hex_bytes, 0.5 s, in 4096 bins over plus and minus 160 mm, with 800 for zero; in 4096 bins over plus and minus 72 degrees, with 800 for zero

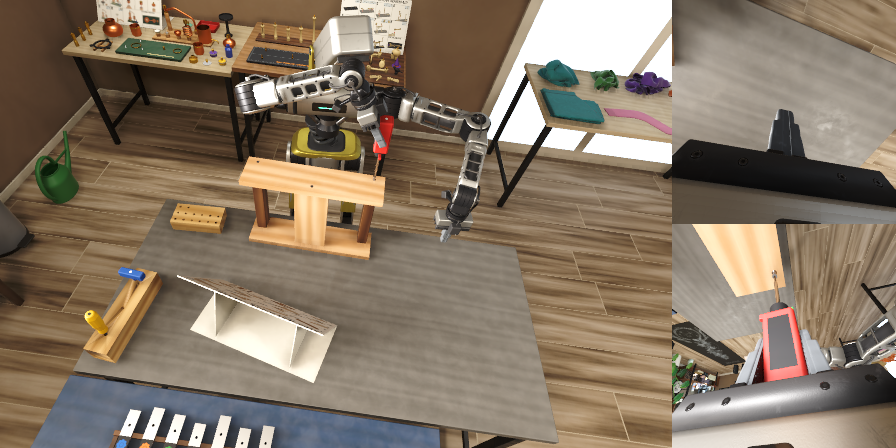R 184 678 869, 51 86 -5, 10 0 100, 42. L 449 1010 770, 0 100 0, 100 0 -2, 0. Base. Camera 1921, 6 78 62, 100 -8 0

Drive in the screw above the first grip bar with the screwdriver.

810804815800800800B60800800800800800800FFF800800800
